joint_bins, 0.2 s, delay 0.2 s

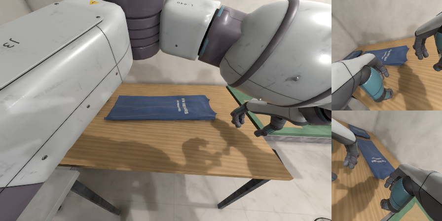R joints 122 84 -79 109 107 -60 -17, 664 -415 164, -1 9 -100, 75 66 5, 40, tips 21 28 153, 30 88 154, 5 89 154. L joints 145 -11 -97 102 82 -108 153, 549 -290 165, 13 -7 -99, -75 -66 -5, 41, tips 21 -28 153, 30 -89 154, 6 -89 154. Torso joints 293. Base. Head 3 40. Camera 258 5 472, 77 4 -64, 5 -100 0

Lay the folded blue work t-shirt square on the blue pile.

128 128 128 129 128 128 129 86 128 128 128 128 128 128 128 128 128 128 128 128 129 128 128 129 87 128 128 128 128 128 128 128 128 128 128 134 113 140 128 128
